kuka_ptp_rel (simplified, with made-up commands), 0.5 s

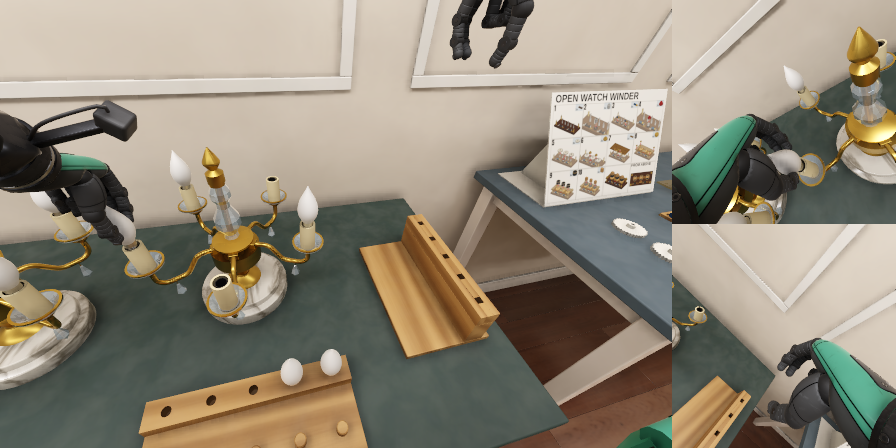R joints 137 62 -92 85 97 -86 13, 537 -330 464, 1 1 -100, 98 20 1, 44, tips 15 17 124, 24 76 125, 6 76 125, -10 40 66, -21 39 60. L joints 102 62 -81 119 64 -84 67, 517 203 250, -1 -2 -100, -99 -16 1, 29, tips 15 -24 125, 23 -68 125, 6 -68 125, -10 -40 65, -21 -39 59. Torso joints 219. Base. Head -14 32. Camera 155 -23 518, 73 -21 -65, -24 -97 4

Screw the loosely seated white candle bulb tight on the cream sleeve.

R: PTP_REL {A1 -0.05, A2 0.01, A3 -0.02, A4 -0.10, A5 0.02, A6 0.04, A7 -0.10}
R: GRIP(44.3)
L: PTP_REL {A1 -6.66, A2 2.31, A3 6.36, A4 -14.96, A5 36.70, A6 13.89, A7 -77.12}
L: GRIP(13.5)
L: SET_thumb({thumb_x 1.0, thumb_y -3.8, thumb_z -1.5})
L: SET_index({index_x 0.4, index_y 1.6, index_z -1.2})
L: SET_middle({middle_x -1.0, middle_y 1.5, middle_z -0.6})
L: SET_ring({ring_x 0.1, ring_y 0.2, ring_z -4.1})
L: SET_little({little_x 1.0, little_y -0.1, little_z -2.5})
